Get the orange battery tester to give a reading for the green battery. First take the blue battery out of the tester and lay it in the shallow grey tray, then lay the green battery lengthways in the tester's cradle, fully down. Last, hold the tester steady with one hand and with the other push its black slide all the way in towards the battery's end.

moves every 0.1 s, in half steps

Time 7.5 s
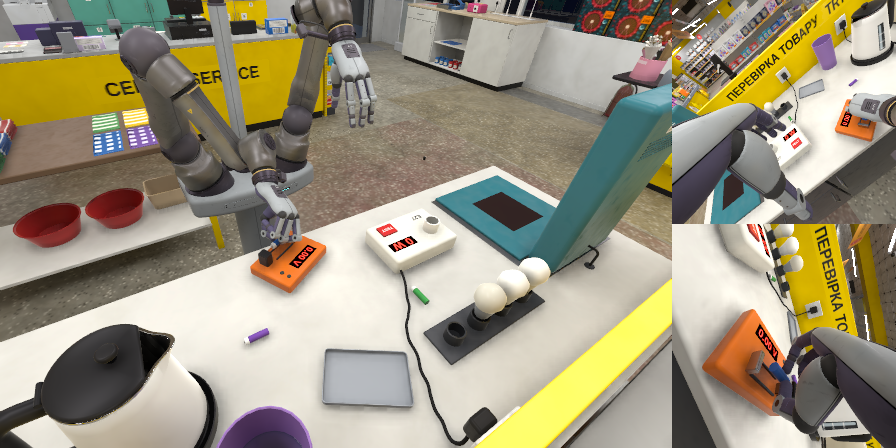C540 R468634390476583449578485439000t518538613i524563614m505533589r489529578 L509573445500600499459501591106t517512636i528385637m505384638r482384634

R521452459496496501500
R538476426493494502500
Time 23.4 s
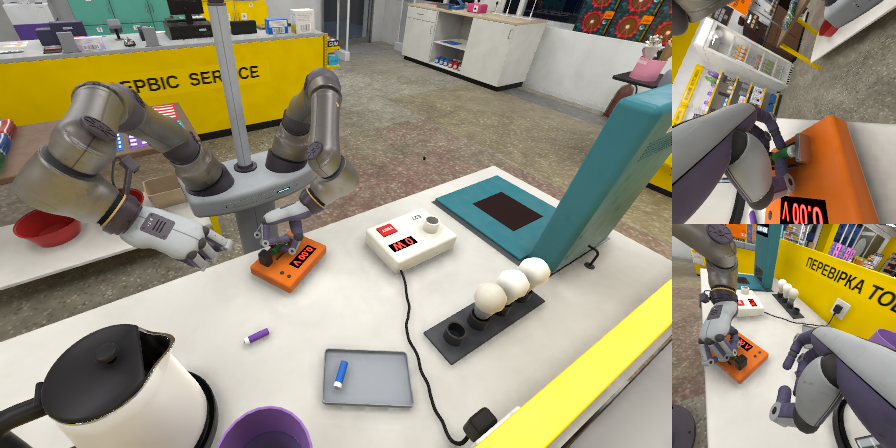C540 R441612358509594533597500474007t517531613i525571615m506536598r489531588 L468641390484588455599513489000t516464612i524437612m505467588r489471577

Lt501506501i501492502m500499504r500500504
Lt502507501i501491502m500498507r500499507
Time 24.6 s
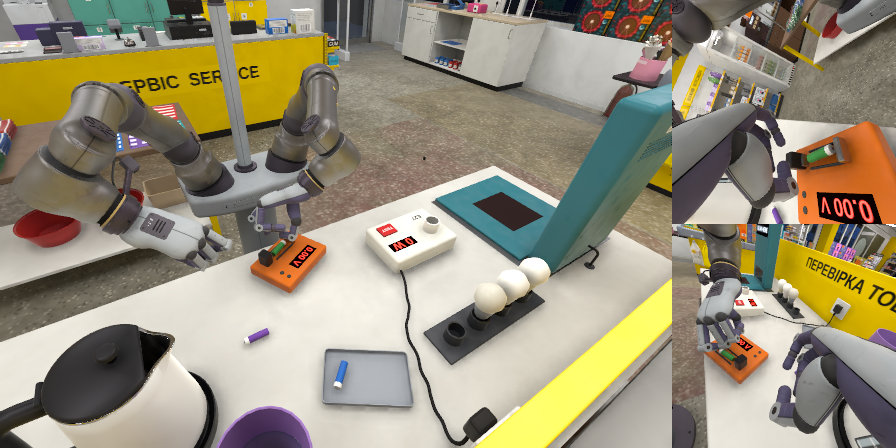C540 R441612358509594533597500474007t517531613i525571615m505536598r489531588 L468627387484588455599512489005t518468613i525430614m506464599r489469588

hold
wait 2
Lt500501502i500497502m500499501
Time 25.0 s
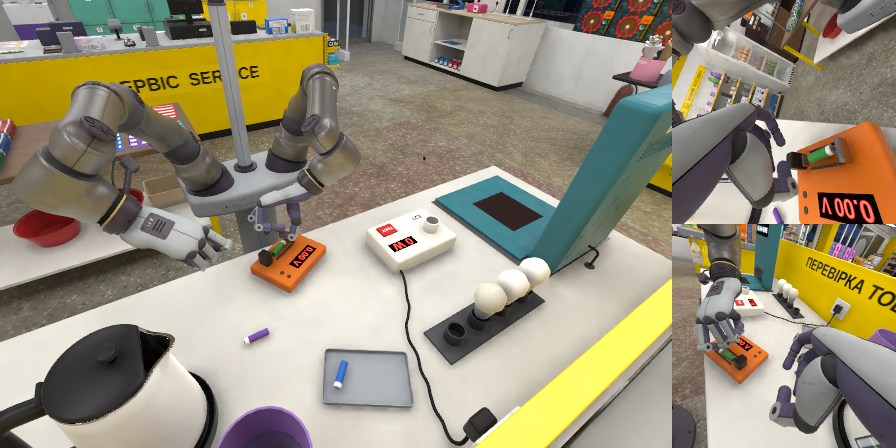C540 R441612358509594533597500474007t517531613i525571615m505536598r489531588 L467627387484588455599512489005t518468613i525430614m506464599r489469588

Lt501512513i501483507m500488513r500496507
Lt502534520i504455511m500455529r498477528
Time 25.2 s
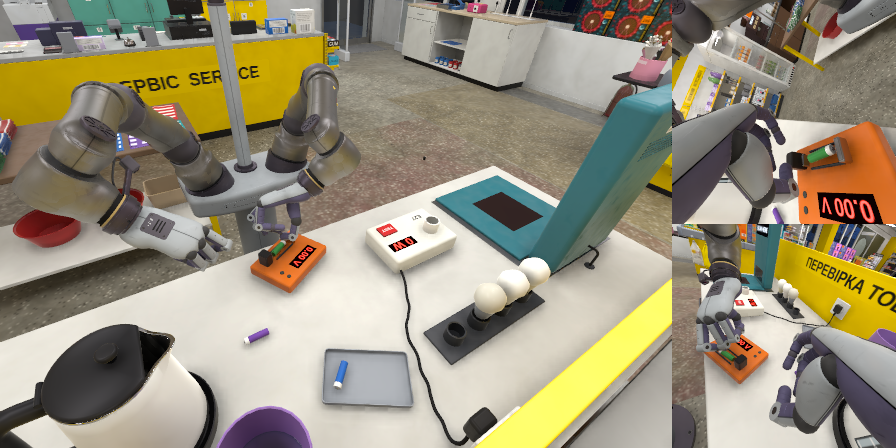C540 R441612358509594533597500474007t517531613i525571615m505536598r489531588 L467627387484588455599512489018t518474621i526421619m505458606r489467592

Lt501556511i506435500m500418524r495434539
Lt498559492i505450496m500410506r491398518
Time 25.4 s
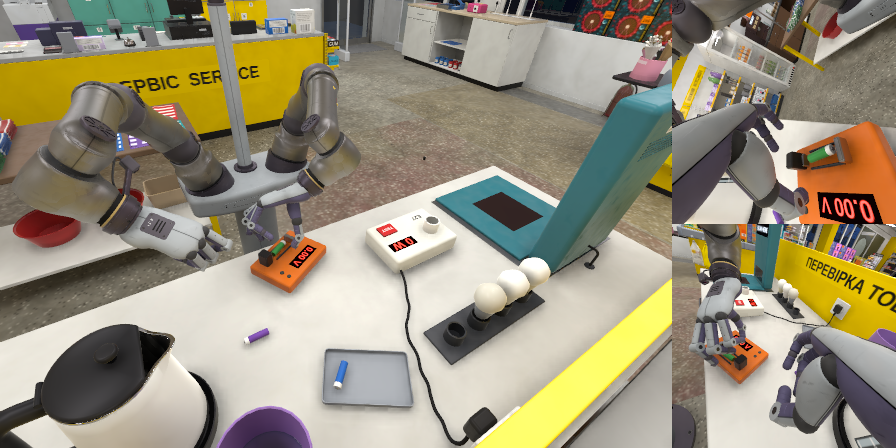C540 R441612358509594533597500474007t517531613i525571615m506536598r489531588 L467627387484588455599512489103t519510633i530377624m506405629r486430624

Lt497540485i503470490m500436491r492409496
Lt498519486i501487493r495450486
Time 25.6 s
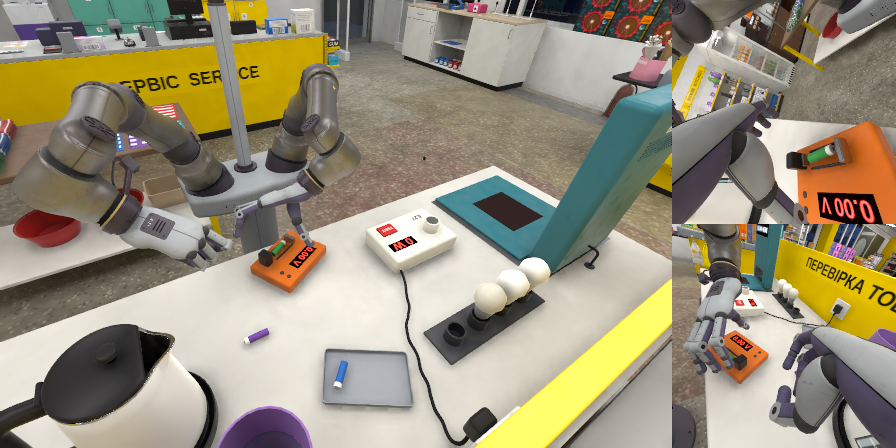C540 R441612358509594533597500474007t517531613i525571615m505536598r489531588 L467627387484588455599512489106t517537620i531361618m505364620r480365618

Lm500486493r498483492
Lt500503497m500493496r499493495
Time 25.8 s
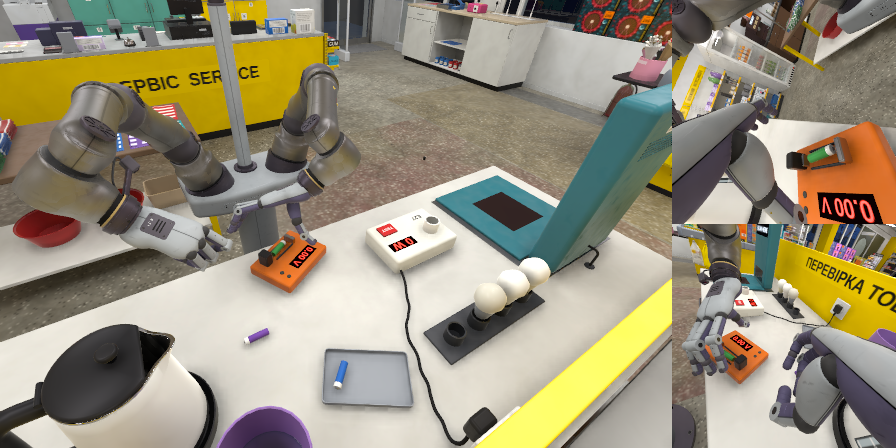C540 R441612358509594533597500474007t517531613i525571615m505536598r489531588 L467627387484588455599512489106t517540617i532357615m505357617r480358614

Li500498499
Rt504502502i500504503m500501502
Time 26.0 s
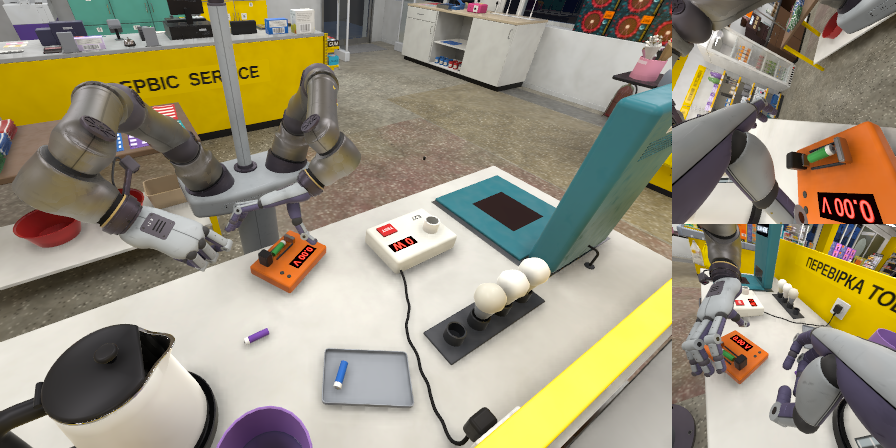C540 R441612358509594533597500474007t517531613i525571615m506536598r489531588 L467627387484588455599512489106t517541616i532356614m505355615r479355611

Rt527515504i502521513m500508517r500503509 Lt500500499
Rt548534498i505554511m500556543r498526535
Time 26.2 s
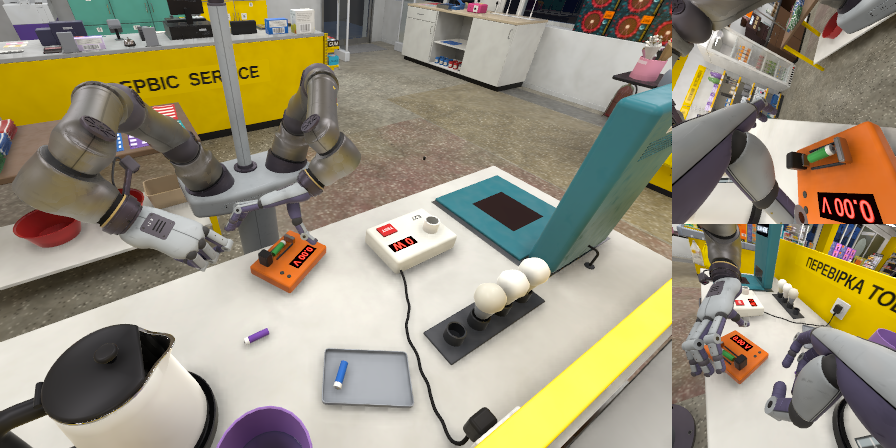C540 R441612358509594533597500474008t532537617i526583623m505540608r489532593 L467627387484588455599512489106t517541616i532355614m506354615r479354610

Rt550552484i507576492m500602532r493584544
Rt529560470i507563481m500615500r490614517
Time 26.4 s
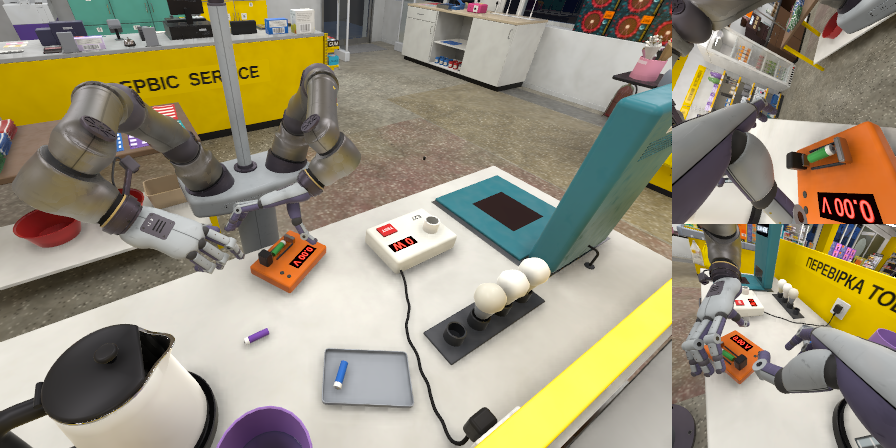C540 R441612358509594533597500474036t570569609i531636623m506608643r486579633 L467627387484588455599512489106t517541616i532355614m506354615r479354610

Rt502554467i504532483r491601485
Rt489534478i501512489r495551478
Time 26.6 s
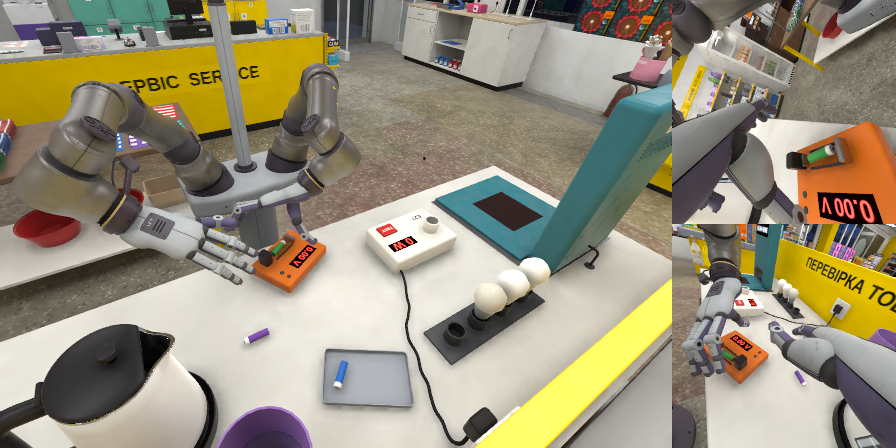C540 R441612358509594533597500474035t574605585i533654611m506659623r479648618 L467627387484588455599512489106t517540616i532355614m505354615r479354610

Rt490514492i500501500m500507494r499514490
Rt495493507i497476520m500480513r501492506
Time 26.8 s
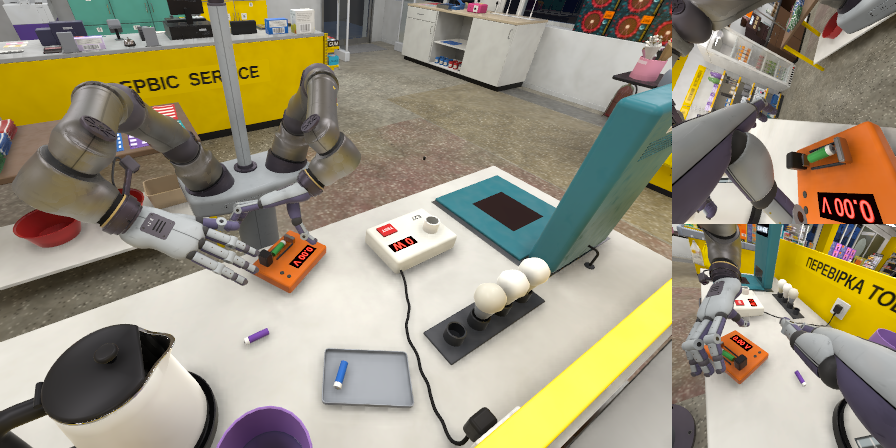C540 R441612358509594533597500474030t566612582i533655610m506662620r479654614 L467627387484588455599512489106t517540616i532355614m505354615r479354610

Rt492476515i493439533m500430522r505452522
Rt480460514i491415527m500393498r509403507
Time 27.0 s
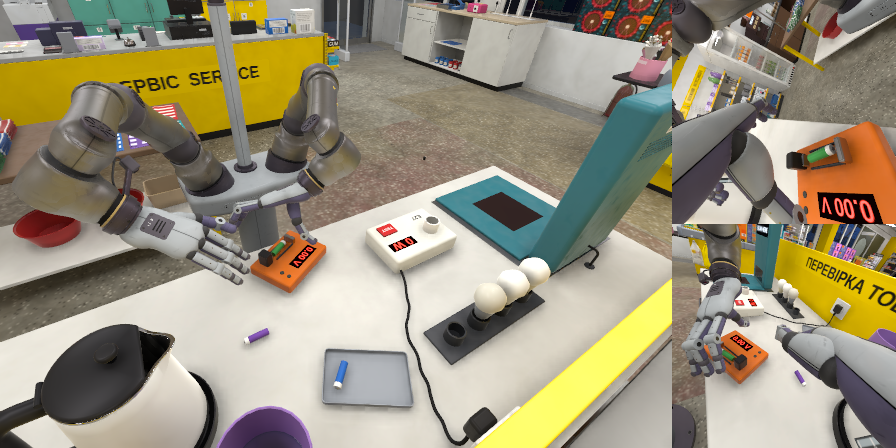C540 R441612358509594533597500474004t560598594i529617636m505619641r481627630 L467627387484588455599512489106t517540616i532355614m505354615r479354610

Rt467451502i492419508m500399467r509394474
Rt468458493i495451497m500440459r506426460
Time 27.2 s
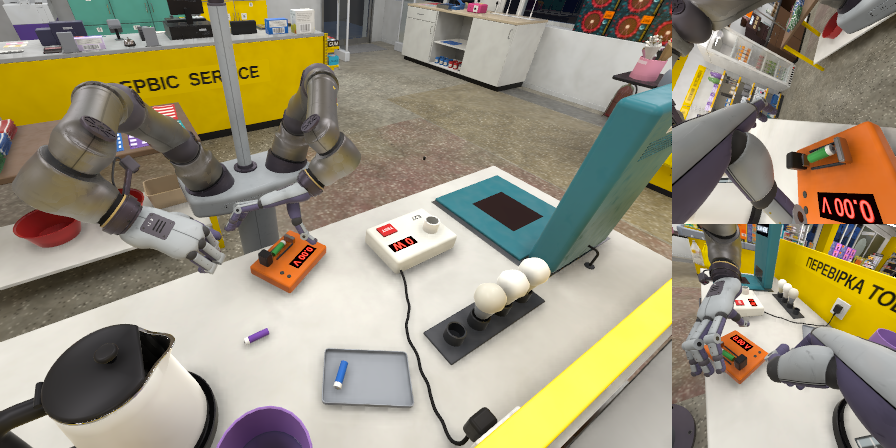C540 R441612358509594533597500474000t540568595i523564640m505548617r488548616 L467627387484588455599512489106t517540616i532355614m506354615r479354610

Rt479474494
Rt487488497i500498499m500495489
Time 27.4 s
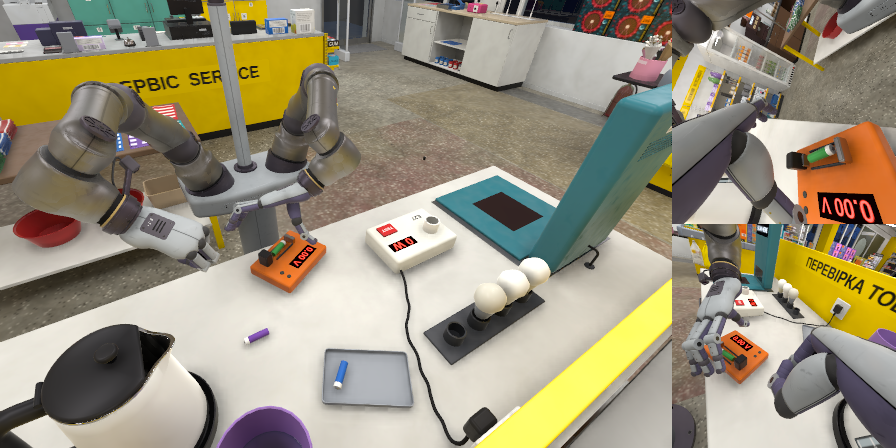C540 R441612358509594533597500474000t533552594i522547635m506538602r489534596 L467627387484588455599512489106t517540616i532355614m506354615r479354610

Rt492496495i500503501r500496491
R507506504t495498496i500502500 L504502504500504500500t500496504i499506506m500506506r501506506
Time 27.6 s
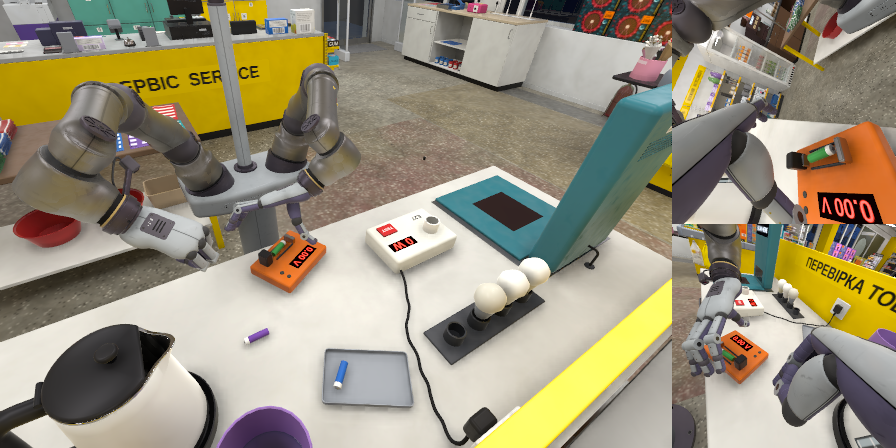C540 R441612358509594533597500474000t526549591i522551636m506537599r489532592 L467627387484588455599512488106t517540616i532355614m505354615r479354610

R519514512t497499496r500498494 L514502511500512497500t500496503i499511510m500511510r501511511
R531526522500502500500i500499500 L524504521503520494500t500496503m500505505
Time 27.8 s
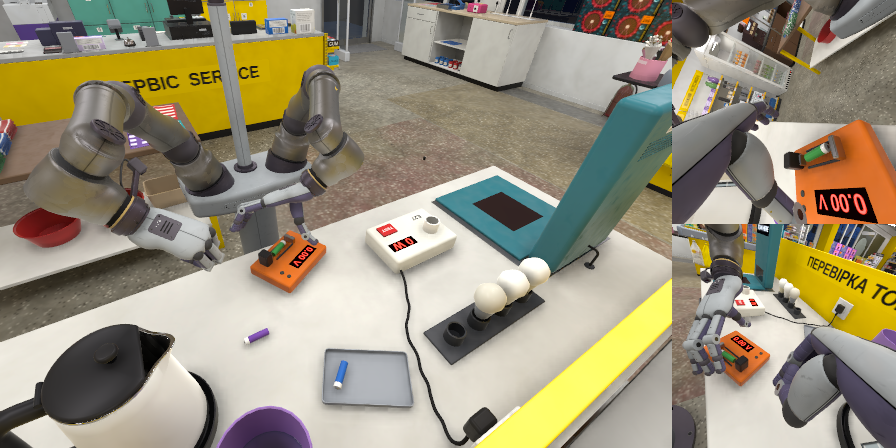C540 R444614360509594533597500474000t525548589i522552636m505537599r489531589 L470627389482588456598511483106t517537618i531363621m506362622r480361618

R543536530 L533504529504528493500t500496504i499505505m500505505r501505505
R550544534500502500500 L539508535503532491500i500502502m500503502r500502502
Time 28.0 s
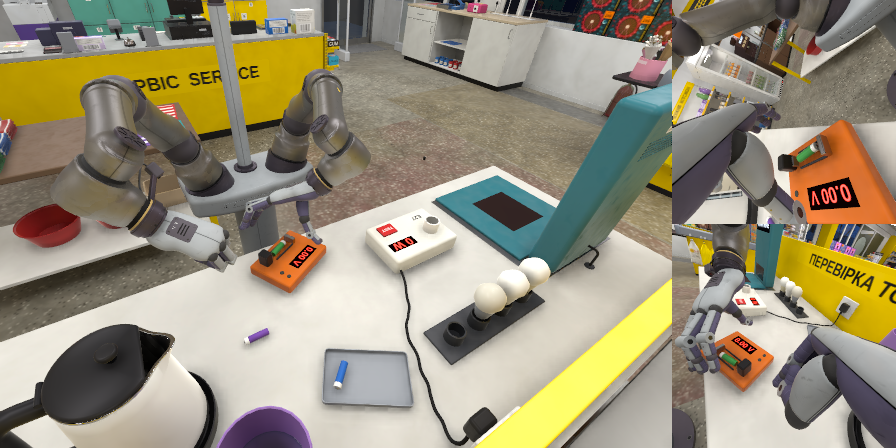C540 R449618364509594533596500473000t523548588i522550636m505537599r489531588 L473628392480589459596508472106t517535620i531365624m505363623r480364621

R553548534i500502501 L543510536503534491500t500497504
R546550533500502500500i500502501 L539518535504534493500t500498502i500502501
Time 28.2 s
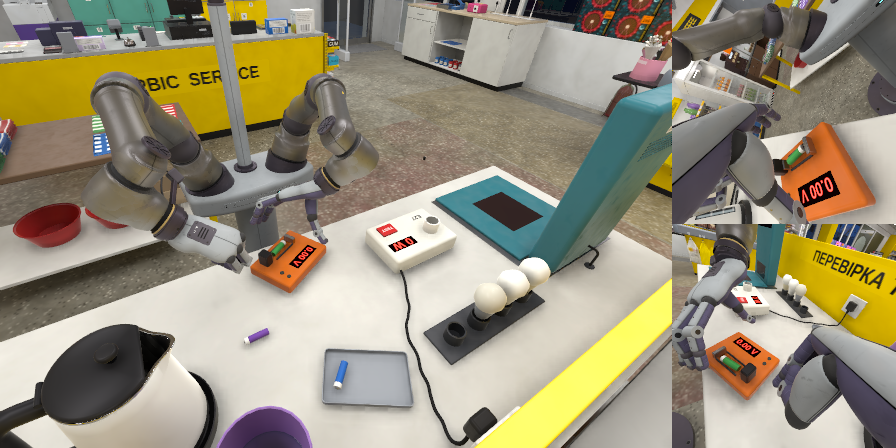C540 R454624367509594533596500473000t523548588i522551637m505537599r489531588 L478629396478590463591506460106t517534623i531366624m505365625r480365621

R536552529 L534534531504530493500t500493503i500505502m500503501
R522548524 L523548522503520494500t500499501i500501500m500499500
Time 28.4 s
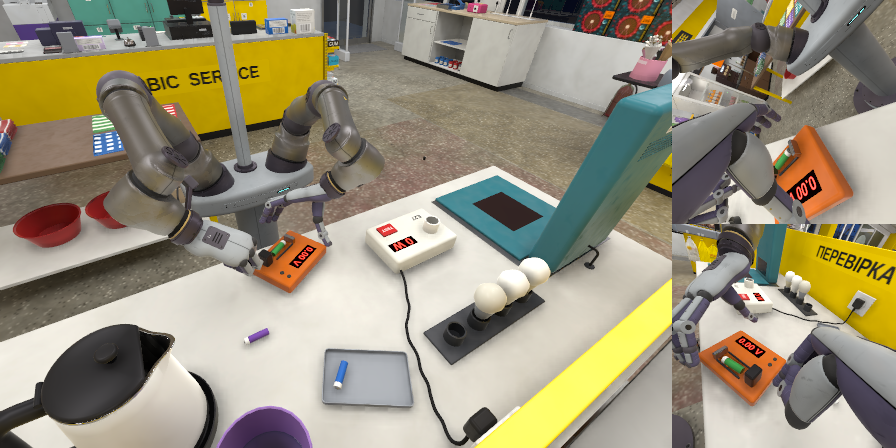C540 R458629370509594533596501473000t523548588i522552637m506537599r489531588 L481633400477591466587504451106t517531624i530369625m505366625r480365622

R513546518 L512558511501510499500t500496502i500502501m500501500
R506540511 L503556503t500494504i500503502m500502501
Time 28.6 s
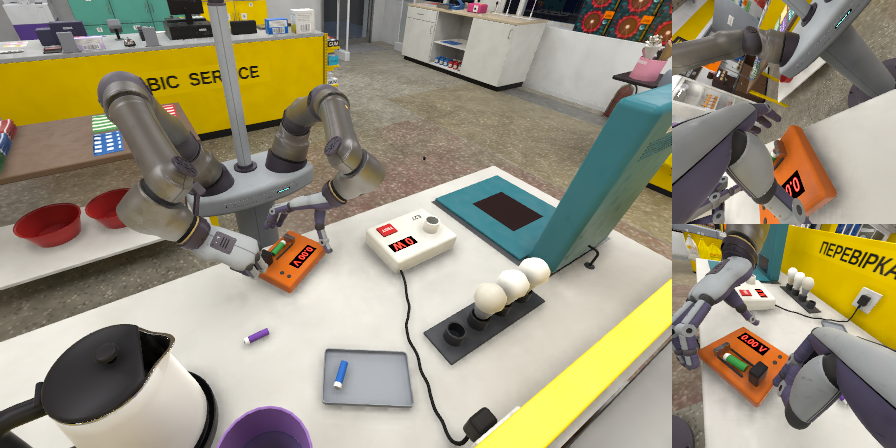C540 R459634372509594533596500473000t523548588i522552637m505537599r489531588 L482640400476591467586504448106t517530625i530369625m505366625r480365622

R501532504 L500544500t500492505i500505503m500503501
R500522500 L500528500t500494503
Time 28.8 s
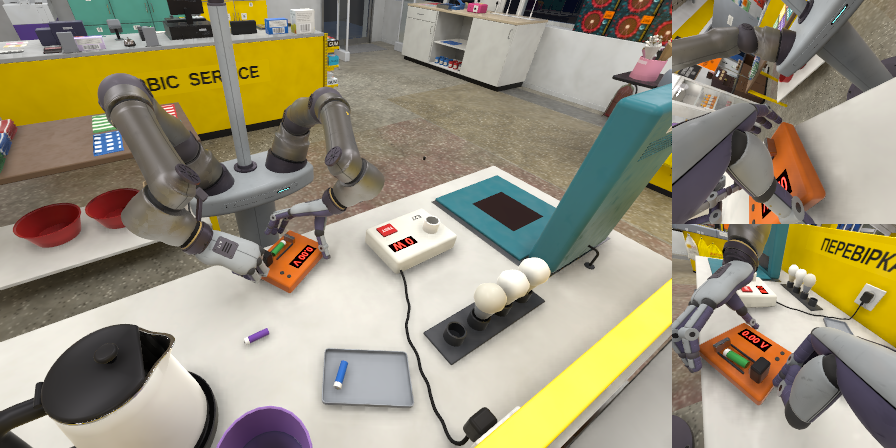C540 R459637372509594533596500472000t523548588i522552637m506537599r489531588 L482644400476591467586504449106t516525628i530372628m506368626r480365622

L500512500t500507496i501495497m500498499
Lt501509495i501494497m500497499
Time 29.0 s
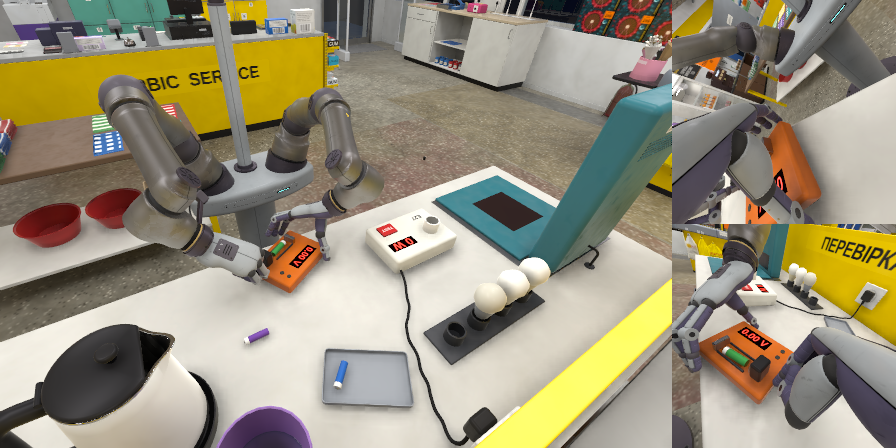C540 R459638372509594533596500472000t523548588i522552637m506537599r489531588 L482645400476591467586504449106t516528627i530370626m505367626r480365622

Lt500510494
Lt500503498
L500500500t500494504i499504504m500505504r501507505
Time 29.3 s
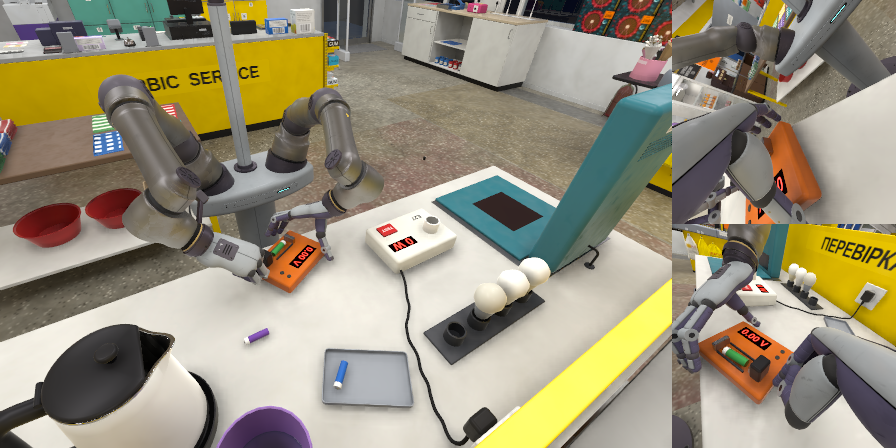C540 R459638372509594533596500472000t523548588i522552637m506537599r489531588 L482645400476591467586504449106t516534623i530367625m505366625r480365622

Lt500486508i499510507m500511508r501513509
Li499512509m500512509r501513509
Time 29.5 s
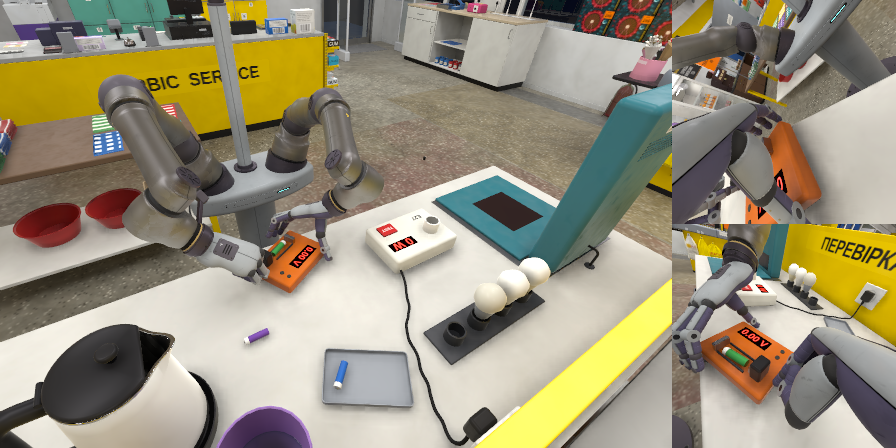C540 R459638372509594533596500472000t523548588i522552637m505537599r489531588 L482645400476591467586504449106t516529626i530371628m505370629r481371626

Lt500499502i499513508m500512508r501513508
Lt500507496i499505503m500512506r501512504
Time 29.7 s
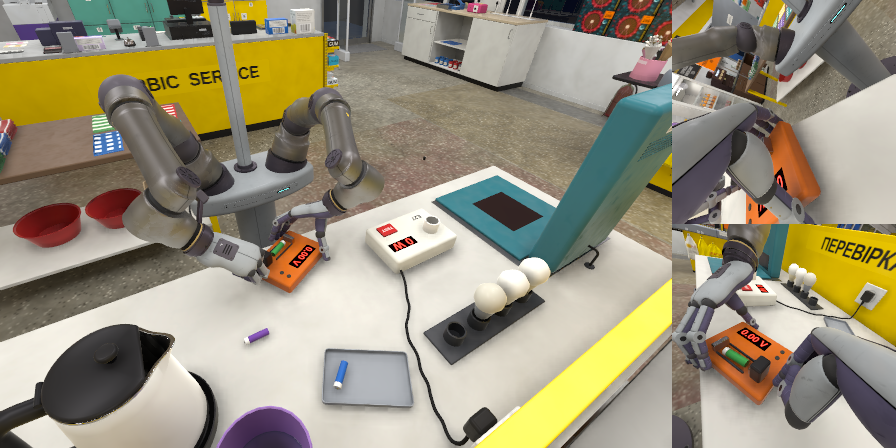C540 R459638372509594533596500472000t523548588i522552637m505537599r489531588 L482645401476591467586504449106t516525629i529375632m505378634r482379631

Lt500506496m500500499r500504502
Lt501498500i499507502m500498498
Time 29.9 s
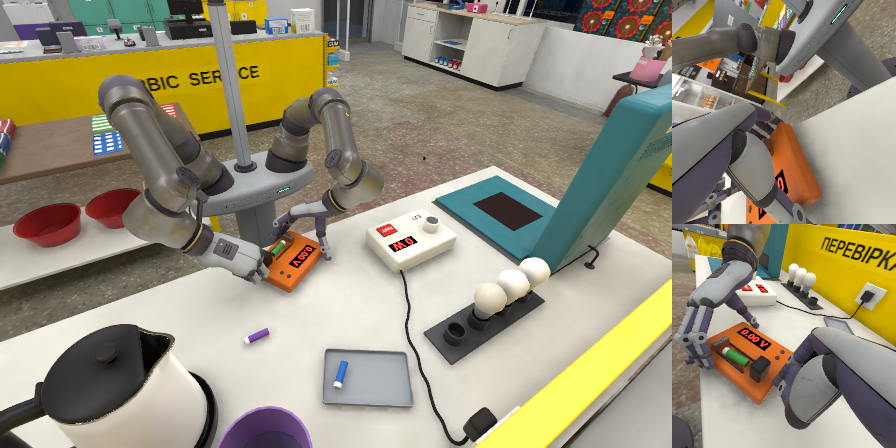C540 R459638372509594533596500472000t523548588i522552637m505537599r489531588 L482645401476591467586504449106t516530626i529377633m506383637r482385633

Lt500494503i499507503m500497498r500499500
Lt500493504i499508503m500501501
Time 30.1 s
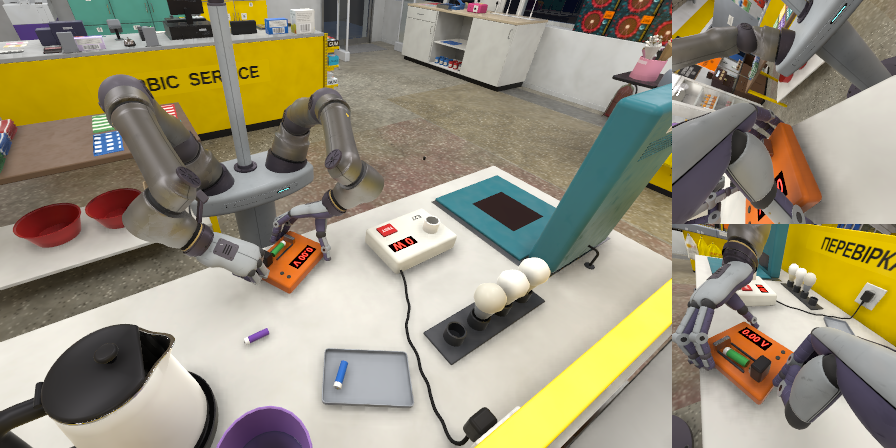C540 R459638372509594533596500472000t523548588i522552637m505537599r489531588 L482645401476591467586504449106t517526628i529380634m506380634r482383633

Lt500493503i499508503m500503502r500501500
Lt501492502i499509503m500505502
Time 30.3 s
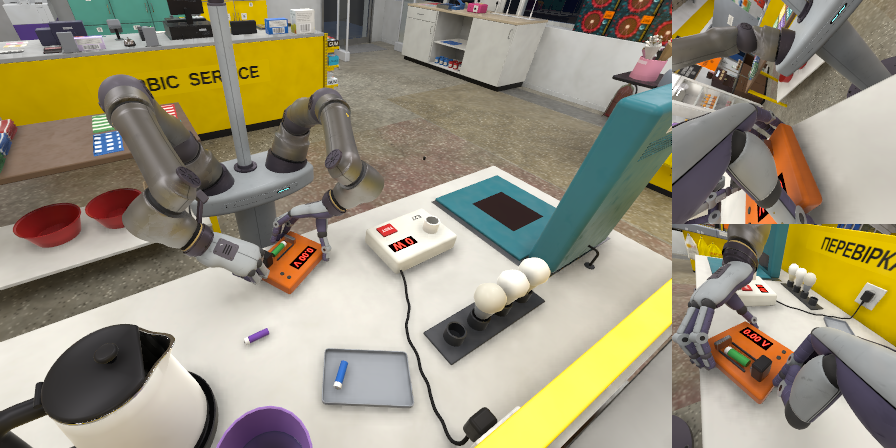C540 R459638372509594533596500472000t523548588i522552637m506537599r489531588 L482645400476591467586504449106t516523629i529382635m505381636r482384633

Lt501491503i499510504m500505502r500503501
R504500504 Lt501491503i499512505m500505502r500503501
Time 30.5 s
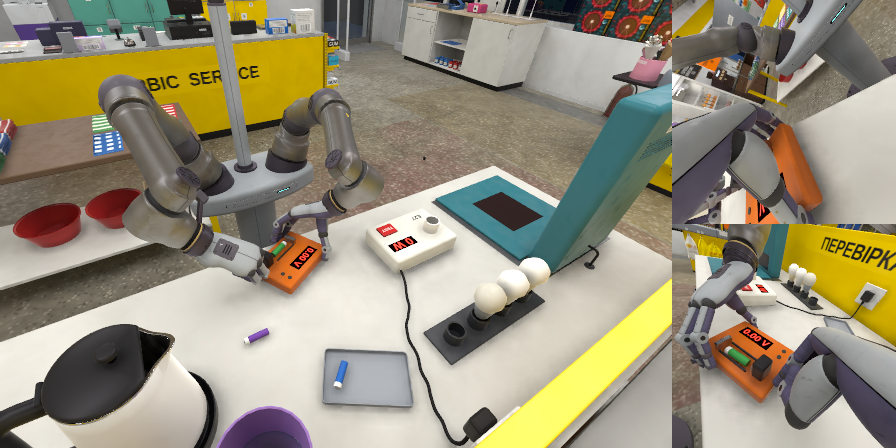C540 R459638372509594533596500472000t523548588i522552637m505537599r489531588 L482645400476591467586504449106t517521630i529381635m505384637r482385634

R512500511 Li499514505m500504501r500503501
R517500517 Lt500491503i499517506
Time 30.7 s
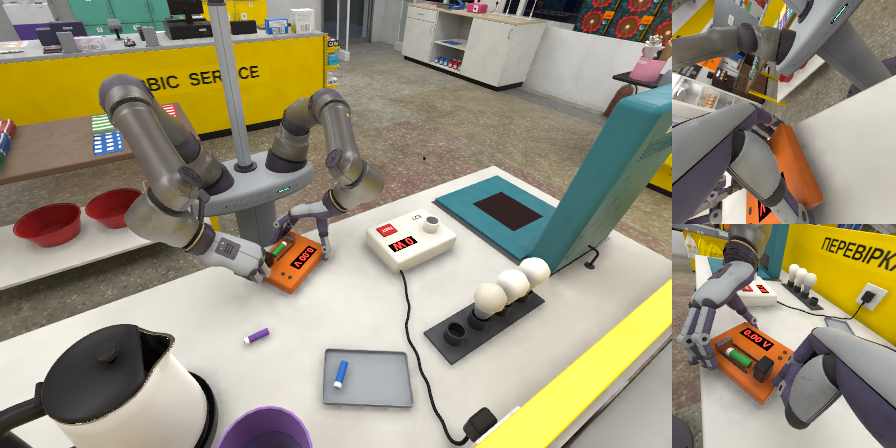C540 R460638373509594533596500472000t523548588i522552637m506537599r489531588 L482644400476591467586504449106t517520631i529379635m505387638r483387634

R514500517 Lt499490503i499516505m500503500
R510500515 Lt499489503i499517505r500501500
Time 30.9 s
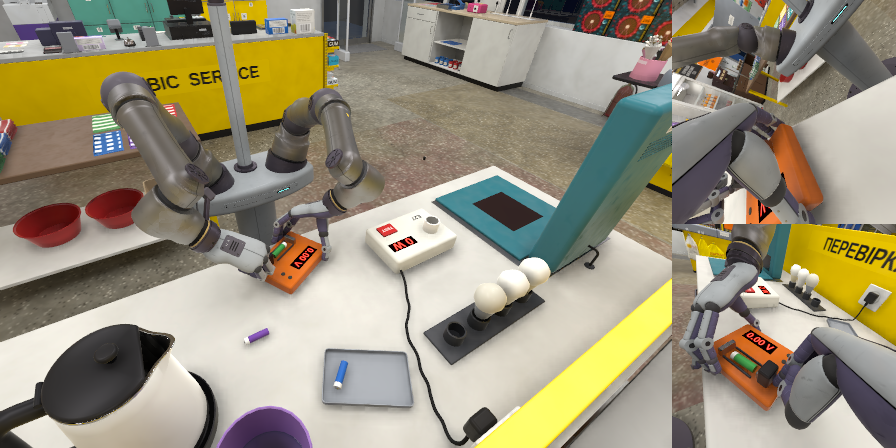C540 R462638375509594533596500472000t523548588i522551637m505537599r489531588 L482644400476591467586505449106t517520631i529379635m505387638r483387634

R512500517 Lt500488503r500502500
R510500518 Lt500487503i498519506m500503501
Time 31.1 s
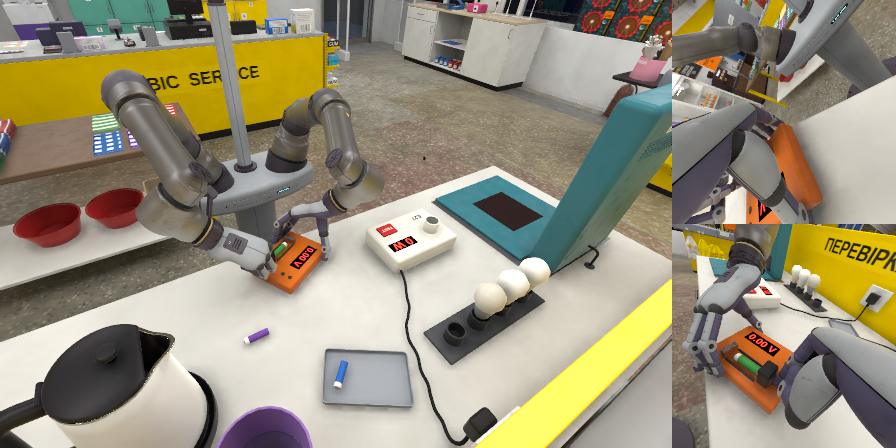C540 R463638377509594533596500472000t523548588i522551637m505537599r489531588 L482644400476591467586504449106t517519631i529379635m505387638r483387634

R509500517
R509500517 Lt500489503m500505501r500504501
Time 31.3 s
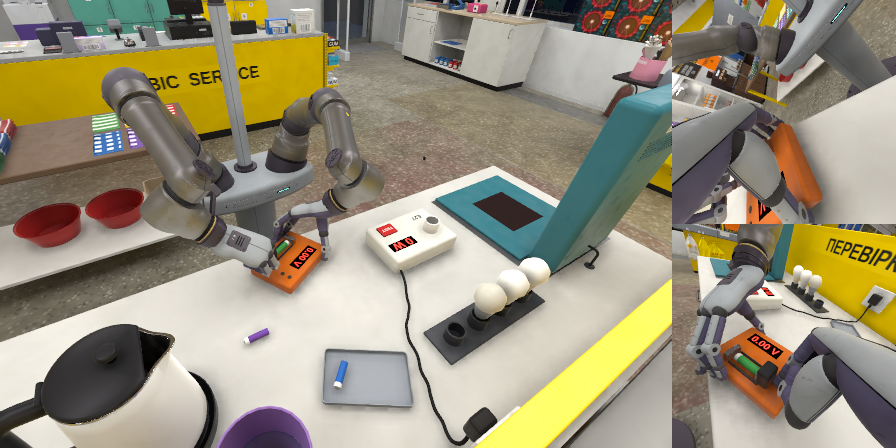C540 R464638378509594533596500472000t523548588i522551637m506537599r489531588 L482644400476591467586504449106t517519632i529378634m505386638r483386634

R510500518
R510500515i500502501 L499506499499500499500
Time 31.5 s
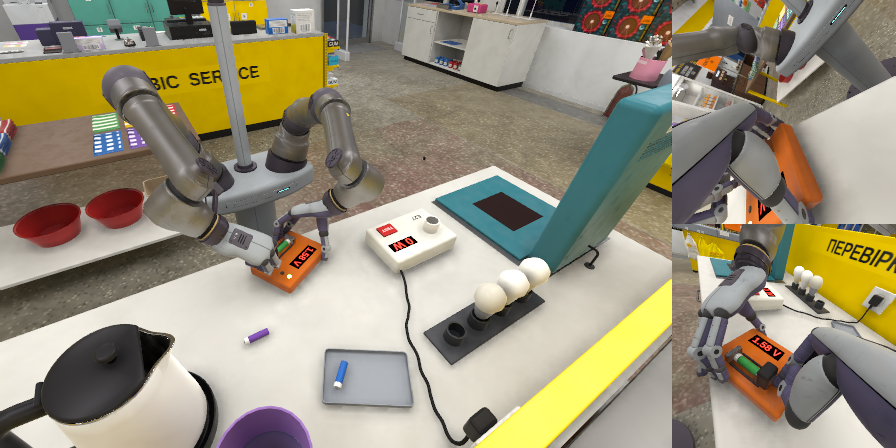C540 R464638379509594532596500472000t523548588i522549636m506537599r489531588 L482644401476591467586504448106t517519632i529378634m505387638r483387634

hold
Ri500505502 Lt500490502
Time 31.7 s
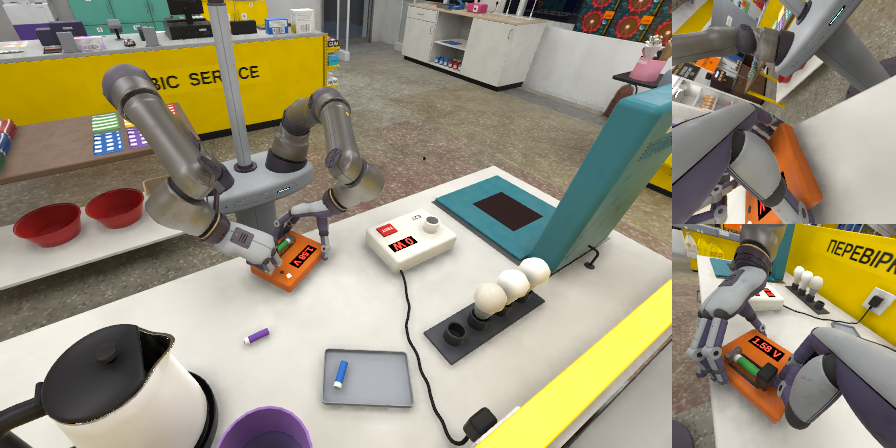C540 R465638380509594532596500472000t523548588i522548635m506537599r489531588 L482644401476591467585504448106t517519632i529378634m505386638r483386634

Ri501507502
hold
R499498501i501508503 Lt498495501i499510503m500502500r500502500
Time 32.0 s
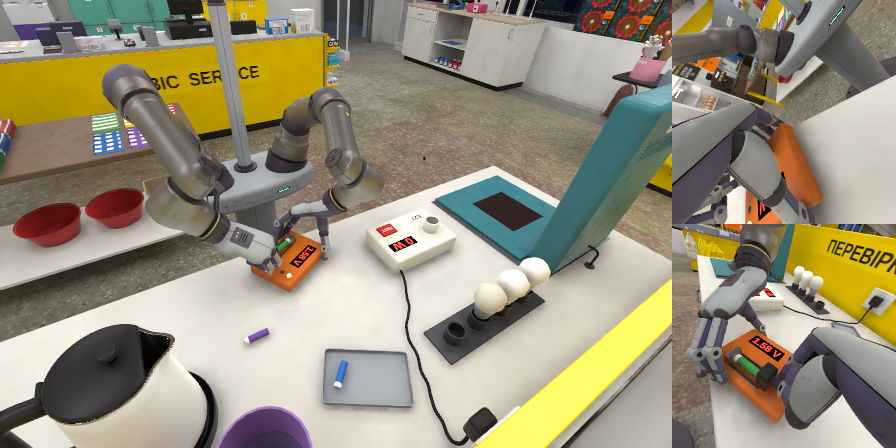C540 R465638380509594532596500472000t523548588i522548636m505537599r489531588 L482644401476591467585504448106t517519632i529378634m506387638r483386634

R491492489i501509503 Lt500500501i500499500m500499500r500499500
R485470478i501508503 Lt500501500
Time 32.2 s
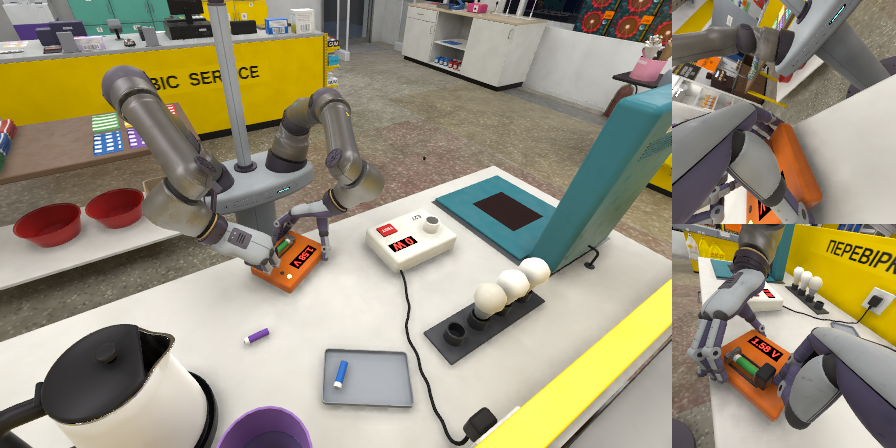C540 R464636378509594533596500473000t523548588i523555638m506537599r489531588 L482644401476591467586504448106t516521632i529376634m506385638r482385634

R481438476i500502501 Lt500502499i500498499m500498500r500498500
R473422488i500497499 Lt500501498i500499499m500498499r500498500
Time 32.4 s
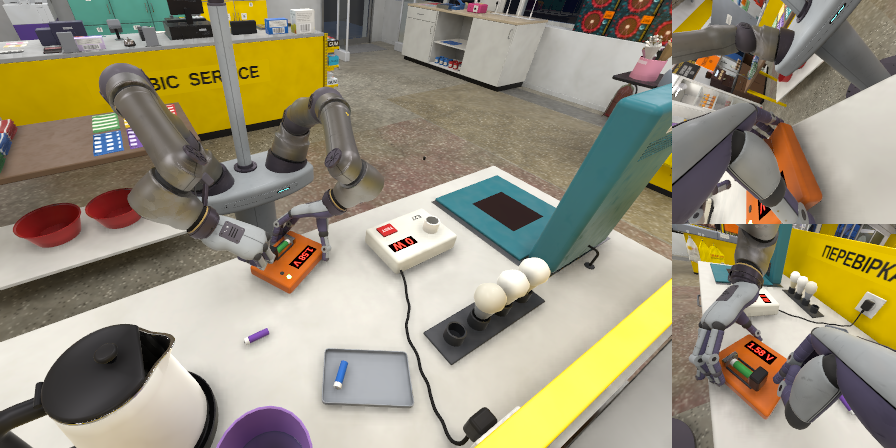C540 R461628376509594533596500472000t523548588i523556638m506537599r489531588 L482645400476591466586503449106t516522631i530375633m505384638r482384634

R463422503i500496499 Lt500502498i500499499m500497499r500497499
R461436512i500496499 L499492499t502507495i501494495m500488493r499492495
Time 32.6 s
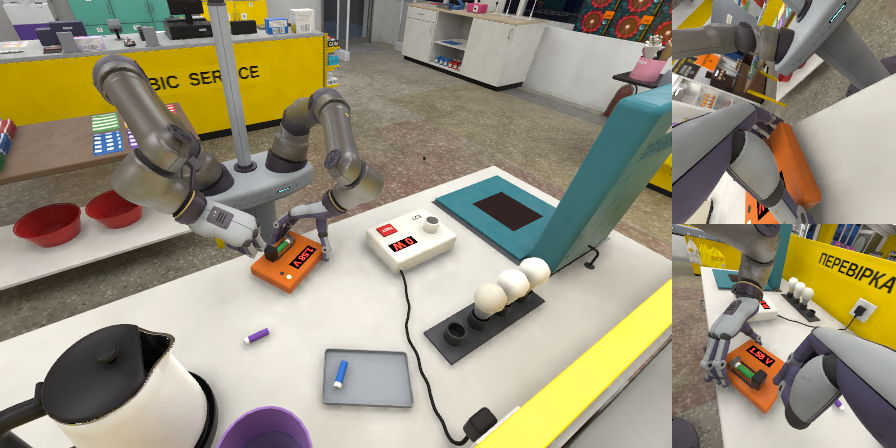C540 R457620377509594533596500472000t523548588i523553638m505537599r489531588 L482645400476591467586503449106t516523629i530374632m506382637r482382633

R468456513 L500472500t501512492i501489488m500484489r498482488
R480476509 L500452503t499509493i501492492r498485489
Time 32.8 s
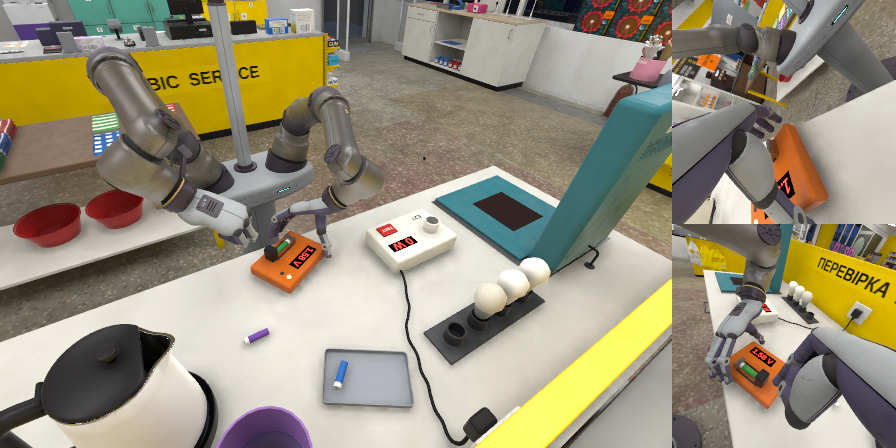C540 R454616378509594533596500472000t523548588i522552637m505537599r489531588 L482641400476591466586503449106t518531625i530367625m506371630r481371626

R492490503 L499442507t499505497i500497496m500492494
L499436518t500499500m500496497r500497497
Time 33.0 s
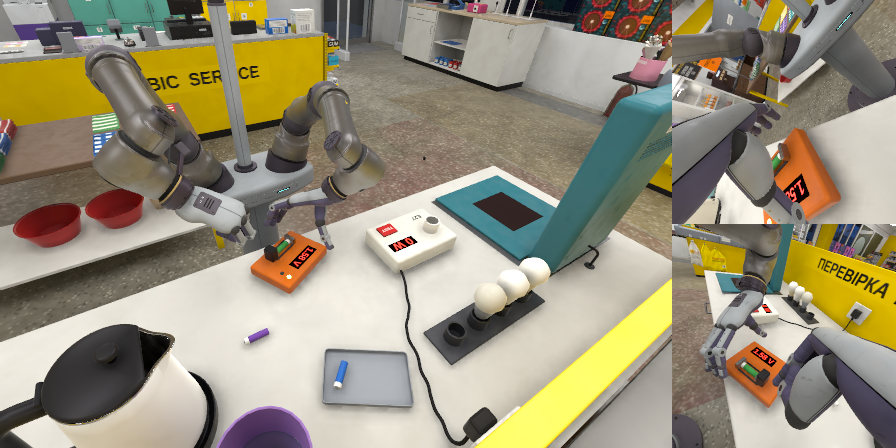C540 R453615378509594533596500472000t523548588i522552637m505537599r489531588 L482634401476591466586503449106t517533623i531365624m505367626r481366622

L498434540
L498434557i500501501
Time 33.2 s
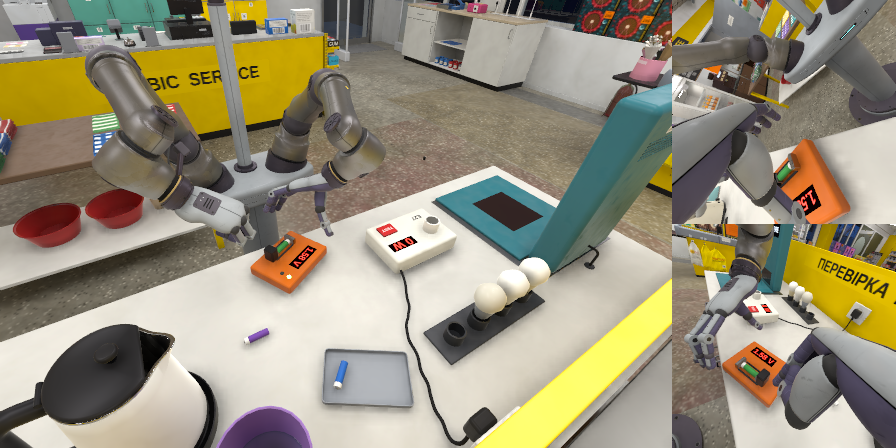C540 R453615378509594533596500472000t523548588i522552637m505537599r489531588 L482627407477591466586503449106t517532624i531366624m506365625r480366621

L498442559
L498452551
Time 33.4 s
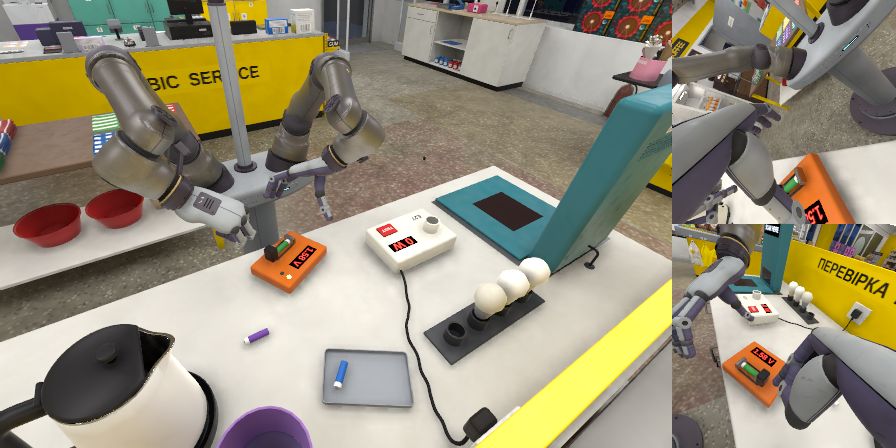C540 R453615378509594533596500472000t523548588i522552637m505537599r489531588 L482621413477591466586503449106t517532624i531366625m506365625r480366621

L498466537
L499480524
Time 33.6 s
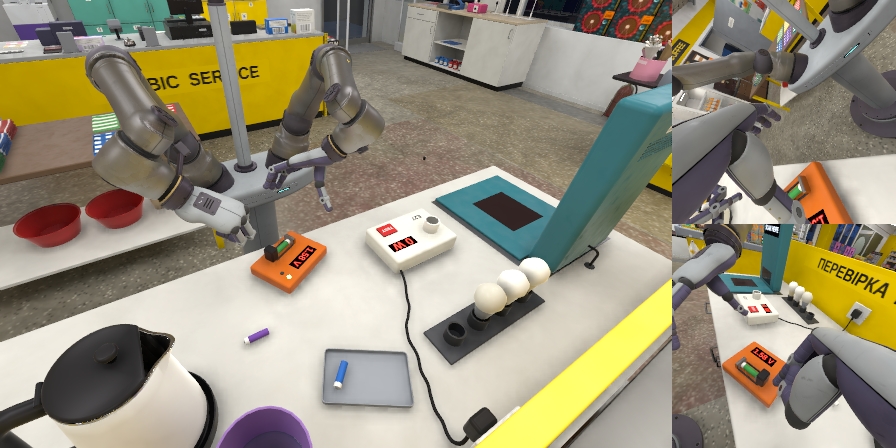C540 R453615378509594533596500472000t523548588i522552637m505537599r489531588 L481618417477591466586503449106t517532624i531366625m505365625r480366621

L500492511
hold
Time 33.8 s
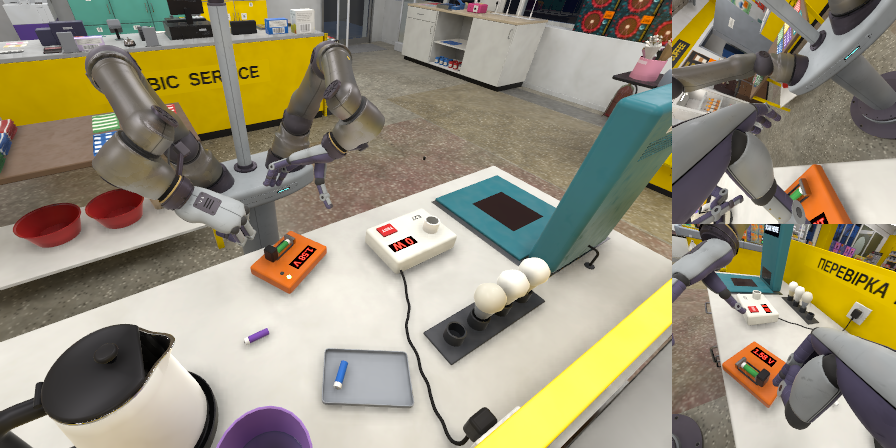C540 R453615378509594533596500472000t523548588i522552637m505537599r489531588 L481617417476591466586503449106t517532624i531366625m506365625r480366621

hold
hold
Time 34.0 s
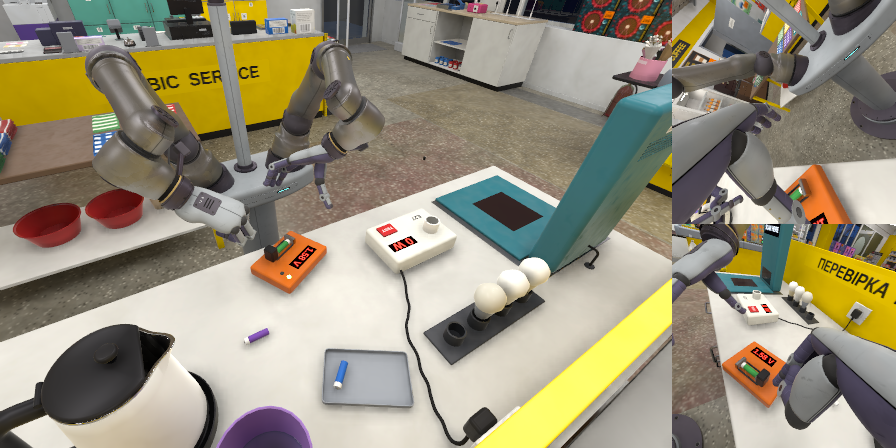C540 R453615378509594533596500472000t523548588i522552637m505537599r489531588 L481617417476591466586503449106t517532624i531366625m506365625r480366621

hold
hold
